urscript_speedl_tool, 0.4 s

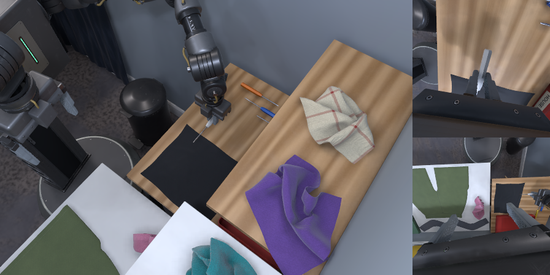R -313 565 312, 0 100 0, 45 0 90, 110. L -5 983 590, -1 100 0, 79 1 -61, 15. Base. Camera 1842, -2 88 47, 100 3 0

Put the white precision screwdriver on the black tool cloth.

speedl(in_tool([0.000, -0.001, 0.000, 0.00, 0.00, 0.00]), a=5) # right
rq_move(0) # right
speedl(in_tool([-0.141, 0.082, -0.002, 0.00, 0.00, 0.00]), a=5) # left
rq_move(227) # left
set_base([0.000, 0.000, 0.000])
